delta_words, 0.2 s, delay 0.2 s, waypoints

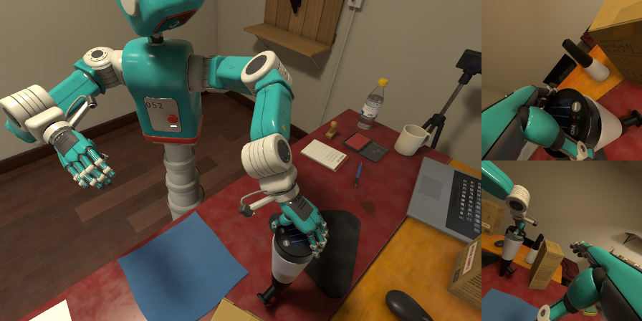R -199 323 309, 62 79 -3, 47 -40 -79, 63, tips 10 -24 69, 14 87 70, 2 88 71, -8 88 68, -21 83 54. L 113 410 238, 3 100 -3, -80 4 60, 63, tips 10 11 79, 14 -72 81, 3 -66 83, -8 -66 81, -19 -71 66. Camera 666, 3 69 73, 100 -4 0

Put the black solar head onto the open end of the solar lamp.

R right 0 tipaway 0t500500500i500500500m500500500r500500500l500499501 L down 3 away 1 tipnear 4 tipleft 2 close 8t498495501i498507502m500503500r501503500l500500500
